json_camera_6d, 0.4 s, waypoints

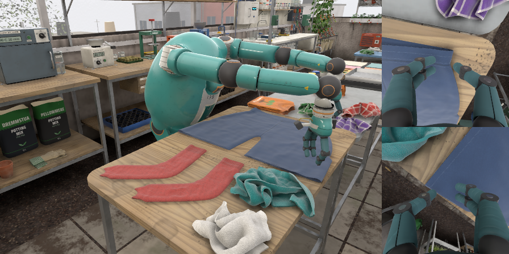R 409 98 900, 2 92 40, -7 -40 92, 36, tips 0 -26 145, 12 27 146, -12 27 146. L 617 -43 1248, 1 92 40, 83 22 -52, 34, tips 0 24 144, 12 -27 146, -12 -27 146. Base. Camera 1317, -1 -92 -39
{"right": {"position": [0.409, 0.098, 0.900], "rotation": [-0.997, 0.044, -0.056, -0.069, -0.396, 0.916], "gripper": 0.036, "thumb": [0.000, -0.026, 0.145], "index": [0.012, 0.027, 0.146], "middle": [-0.012, 0.027, 0.146]}, "left": {"position": [0.617, -0.043, 1.248], "rotation": [0.560, -0.337, 0.757, 0.829, 0.216, -0.517], "gripper": 0.034, "thumb": [0.000, 0.024, 0.144], "index": [0.012, -0.027, 0.146], "middle": [-0.012, -0.027, 0.146]}, "base": [0.000, 0.000, 0.000]}

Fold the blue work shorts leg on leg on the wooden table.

{"right": {"position": [0.411, 0.107, 0.898], "rotation": [-0.997, 0.045, -0.070, -0.082, -0.394, 0.915], "gripper": 0.040, "thumb": [0.000, -0.029, 0.146], "index": [0.012, 0.028, 0.147], "middle": [-0.012, 0.028, 0.147]}, "left": {"position": [0.617, -0.041, 1.248], "rotation": [0.560, -0.337, 0.757, 0.829, 0.216, -0.517], "gripper": 0.040, "thumb": [0.000, 0.029, 0.146], "index": [0.012, -0.028, 0.147], "middle": [-0.012, -0.028, 0.147]}, "base": [0.000, 0.000, 0.000]}
